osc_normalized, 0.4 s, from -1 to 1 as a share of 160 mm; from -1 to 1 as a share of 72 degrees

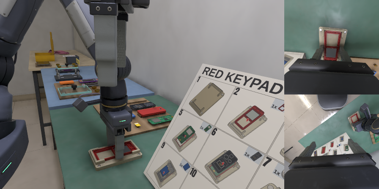R 443 -43 287, 0 0 -100, 0 100 0, 110. L 414 153 24, 0 0 -100, -47 88 0, 54. Base. Camera 481 -317 336, 1 95 -31, 100 0 3

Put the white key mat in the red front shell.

[0.000, 0.000, 0.000, 0.000, 0.000, 0.000, -1.00, -0.002, 0.007, 0.074, 0.000, 0.000, 0.000, 0.01, 0.000, 0.000, 0.000]
